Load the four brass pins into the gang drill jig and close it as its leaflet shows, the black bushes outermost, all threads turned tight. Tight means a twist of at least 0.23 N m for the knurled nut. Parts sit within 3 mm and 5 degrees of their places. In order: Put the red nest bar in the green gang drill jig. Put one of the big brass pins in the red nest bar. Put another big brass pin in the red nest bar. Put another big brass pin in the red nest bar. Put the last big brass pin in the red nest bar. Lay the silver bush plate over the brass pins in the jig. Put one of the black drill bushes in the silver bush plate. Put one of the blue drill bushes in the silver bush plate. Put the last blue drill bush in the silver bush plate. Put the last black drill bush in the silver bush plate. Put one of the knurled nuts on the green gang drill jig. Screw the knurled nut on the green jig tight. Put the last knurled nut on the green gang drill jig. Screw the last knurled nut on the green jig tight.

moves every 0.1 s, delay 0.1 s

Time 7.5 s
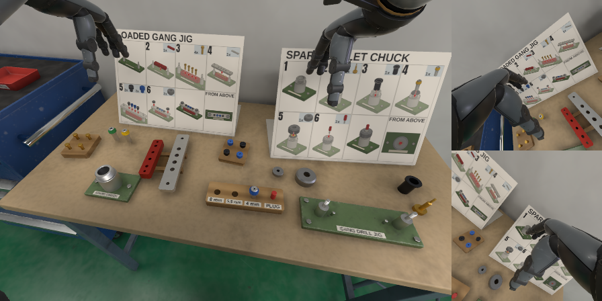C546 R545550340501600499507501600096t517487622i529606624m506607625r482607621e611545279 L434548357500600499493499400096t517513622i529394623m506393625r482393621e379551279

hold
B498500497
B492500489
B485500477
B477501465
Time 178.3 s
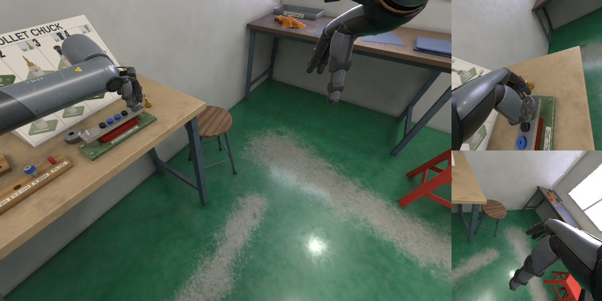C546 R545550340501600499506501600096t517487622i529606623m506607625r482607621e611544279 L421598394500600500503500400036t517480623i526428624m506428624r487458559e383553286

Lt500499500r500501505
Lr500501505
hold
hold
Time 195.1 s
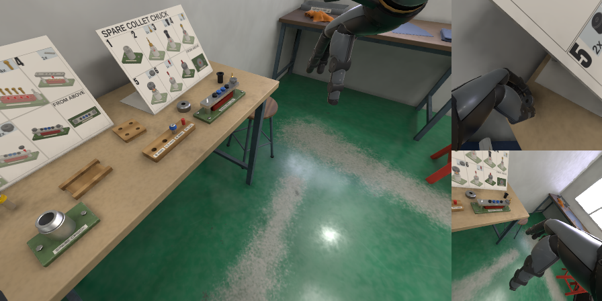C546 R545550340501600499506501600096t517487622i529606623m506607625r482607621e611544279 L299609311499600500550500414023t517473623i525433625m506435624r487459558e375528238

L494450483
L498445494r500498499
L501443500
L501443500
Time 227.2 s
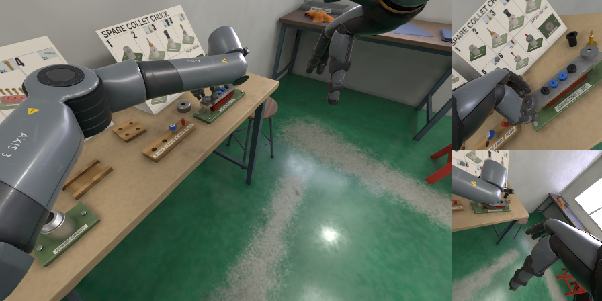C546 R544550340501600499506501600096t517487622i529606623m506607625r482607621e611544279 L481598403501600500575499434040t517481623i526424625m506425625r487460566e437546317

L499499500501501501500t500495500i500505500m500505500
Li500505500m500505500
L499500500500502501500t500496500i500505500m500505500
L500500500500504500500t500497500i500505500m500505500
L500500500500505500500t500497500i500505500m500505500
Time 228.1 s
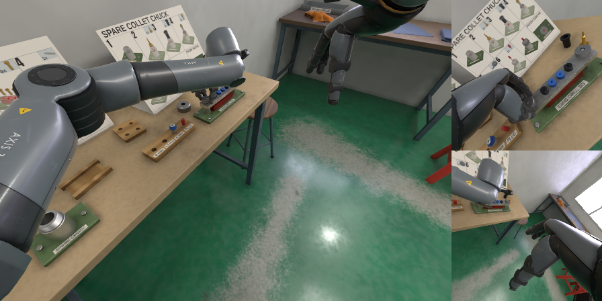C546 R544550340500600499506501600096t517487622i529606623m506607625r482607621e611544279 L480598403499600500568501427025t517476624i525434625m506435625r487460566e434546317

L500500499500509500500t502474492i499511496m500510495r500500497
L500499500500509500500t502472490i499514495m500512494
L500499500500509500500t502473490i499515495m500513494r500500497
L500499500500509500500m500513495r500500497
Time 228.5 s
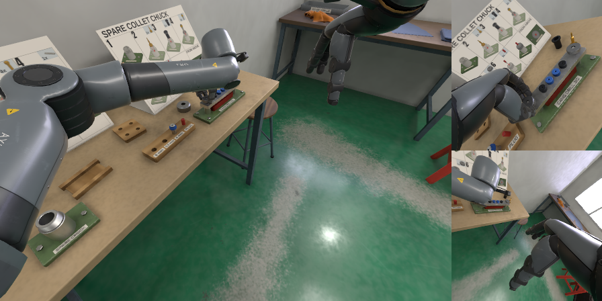C546 R544550340500600499506501600096t517487622i529606623m506607625r482607621e611544279 L480598403499600500557501418021t518473623i525435624m506436624r487460564e429546316

L500499500500510500500
L500499500500510500500i499515495r500500497
L500499501500510500500
L500499501500510500500t498473491r500499497
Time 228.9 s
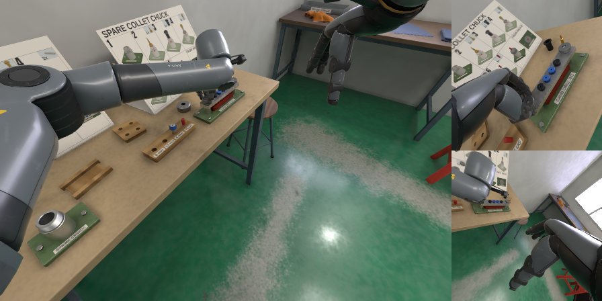C546 R544550340501600499506501600096t517487622i529606623m506607625r482607621e611544279 L480598403499600500546501411020t520473623i525435625m506437624r487460561e426546315

L501499500500509500500e492496497
L501499500500507499500
L501499500500505499500t496473490m500511495r500499499
L501499500500504500500
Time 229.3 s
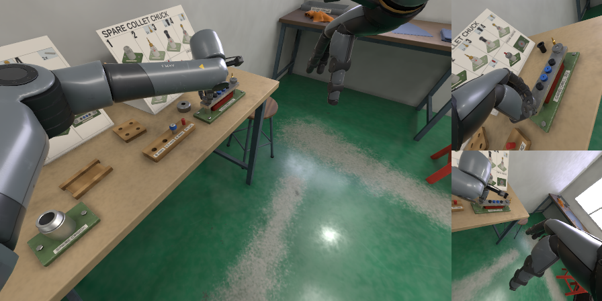C546 R544550340501600499506501600096t517487622i529606623m506607625r482607621e611544279 L480598403500600500535500406020t521473623i525435625m506438624r487459558e423545314

L501499500501504500500
L501499500501505500500
L501499501500505500500t495473490m500510496r500499499
L501499501500504500500
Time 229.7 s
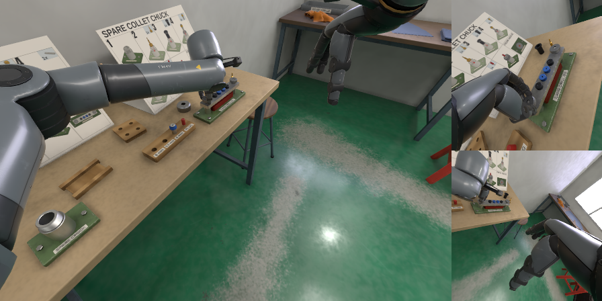C546 R544550340501600499506501600096t517487622i529606623m506607625r482607621e611544279 L480598403500600501530501405020t521473623i525435625m506438624r487458557e422545314

L501499500500504500500
L500500500500500500500t494473490
hold
hold
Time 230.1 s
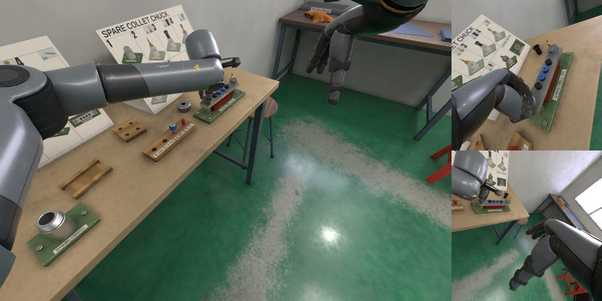C546 R544550340501600499506501600096t517487622i529606623m506607625r482607621e611544279 L480598403500600500530500405020t520473623i525435625m506438624r486457556e421545314

hold
Lt494473490
Lt496483495i499509497m500507497
Lt499497500i500502500m500501500
L501500500500501500500t500501500i500499500m500499500
Lt500501500i500499500m500498500
Lt500501500i500498500m500498500
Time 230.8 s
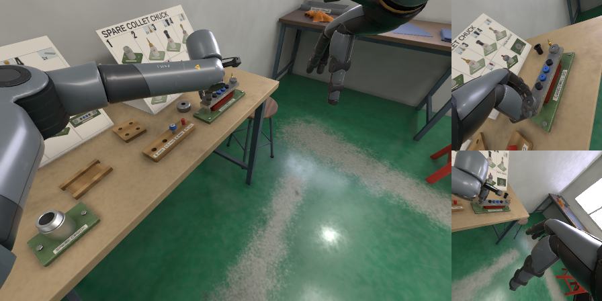C546 R544550340501600499506501600096t517487622i529606623m506607625r482607621e611544279 L480598403500600500530501405023t521475624i525434625m506437625r486457556e421545314

Lt500502500i500498500m500498500
Lt499507500i501493500m500491500r500501503
Lt497507500m500489500r500502506
Lt497504500r500503506
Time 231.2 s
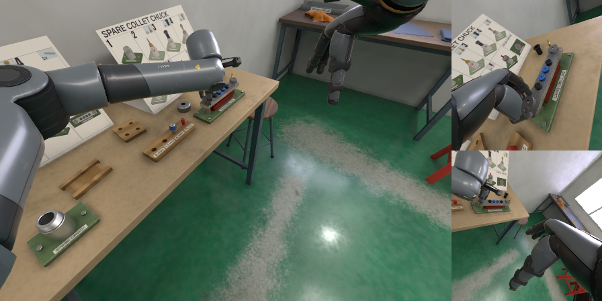C546 R544550340501600499506501600096t517487622i529606623m506607625r482607621e611544279 L480598403500600500529500404029t520477624i526430625m506433625r486457557e421545314

Lt498500500i500499500m500497500r500502506
L499495500t499499500m500501500r500501505
L499484500
L501471499t499504500i500496500m500497500
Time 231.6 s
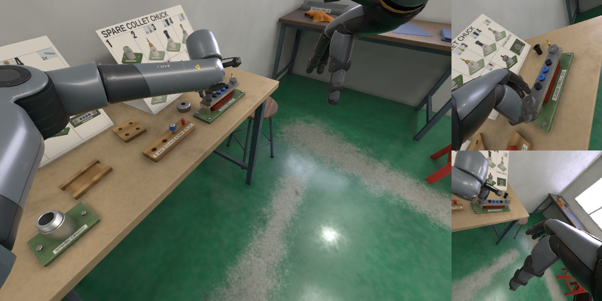C546 R544550340501600499506501600096t517487622i529606623m506607625r482607621e611544279 L480597403500600500529500404039t518481624i526426625m506425625r487460565e421545314

L504460497t499509500i501490500m500491500
L509455494t500510500i501490500m500490500e506479498
L517458488499500499500i501493500
L522464485
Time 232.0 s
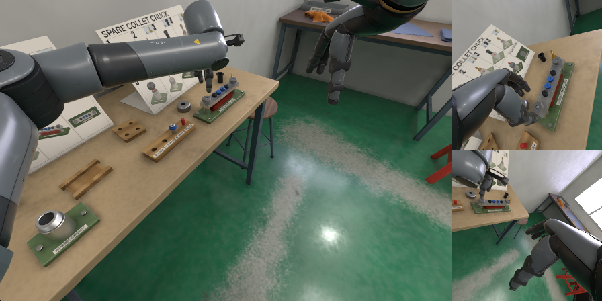C546 R544550340501600499506501600096t517487622i529606623m506607625r482607621e611544279 L482582401500600500529501404053t517488624i527418625m506418625r487460566e422538313

L520476486
L515487490
L507495495
hold
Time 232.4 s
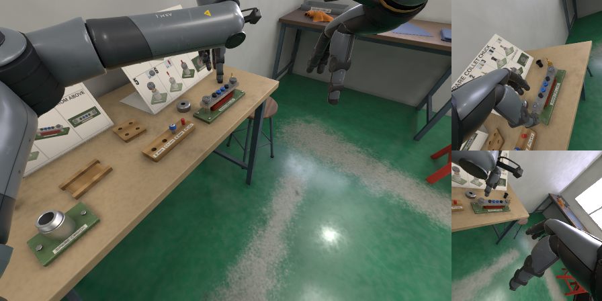C546 R544550340500600499506501600096t517487622i529606623m506607625r482607621e611544279 L490571396500600500529500404059t517491624i527415625m506415625r487460566e426533313

hold
hold
hold
hold
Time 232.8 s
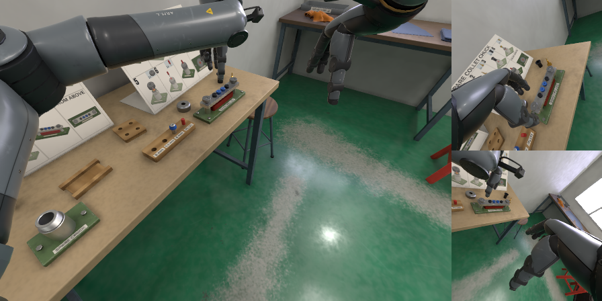C546 R544550340501600499506501600096t517487622i529606623m506607625r482607621e611544279 L491570395500600500529500404059t517491624i527415625m506415625r487460566e426533313

hold
hold
hold
hold
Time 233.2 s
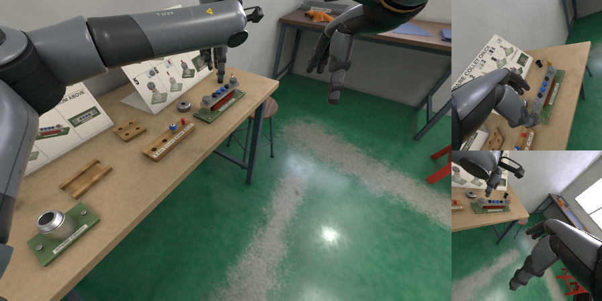C546 R544550340501600499506501600096t517487622i529606623m506607625r482607621e611544279 L490570396500600500529500404059t517491624i527415625m506415625r487460566e426533313

hold
hold
hold
hold
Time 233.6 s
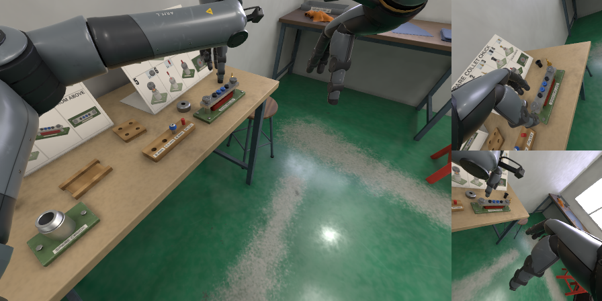C546 R544550340501600499506501600096t517487622i529606623m506607625r482607621e611544279 L490570396500600500529500404059t517491624i527415625m506415625r487460566e426533313

done
